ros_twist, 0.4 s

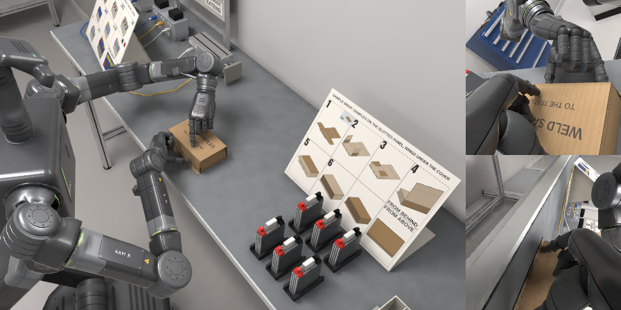R 376 167 22, 75 34 -56, -41 91 0, 68, tips 15 -10 123, 16 102 125, 6 44 74, -10 40 66, -22 39 59. L 449 198 53, -6 -15 -99, 41 90 -16, 72, tips 15 12 122, 15 -106 124, 6 -43 74, -10 -40 66, -21 -40 59. Base. Camera 324 -851 1055, 15 67 -72, 97 -23 0

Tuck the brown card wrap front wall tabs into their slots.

right_twist: {linear: {x: 0.001, y: 0.000, z: 0.000}, angular: {x: 0.00, y: 0.00, z: 0.00}}
right_gripper: {position: 0.050}
right_thumb: {thumb_x: 0.000, thumb_y: 0.000, thumb_z: 0.000}
right_index: {index_x: 0.000, index_y: -0.003, index_z: 0.000}
right_middle: {middle_x: 0.000, middle_y: 0.000, middle_z: 0.000}
right_ring: {ring_x: 0.000, ring_y: 0.000, ring_z: 0.000}
right_little: {little_x: 0.000, little_y: 0.000, little_z: 0.000}
left_twist: {linear: {x: 0.000, y: 0.000, z: 0.000}, angular: {x: 0.00, y: 0.00, z: 0.00}}
left_gripper: {position: 0.057}
left_thumb: {thumb_x: 0.000, thumb_y: 0.000, thumb_z: 0.000}
left_index: {index_x: 0.002, index_y: 0.003, index_z: 0.000}
left_middle: {middle_x: 0.000, middle_y: 0.000, middle_z: 0.000}
left_ring: {ring_x: 0.000, ring_y: 0.000, ring_z: 0.000}
left_little: {little_x: 0.000, little_y: 0.000, little_z: 0.000}
cmd_vel: {linear: {x: 0.000, y: 0.000}, angular: {z: 0.000}}
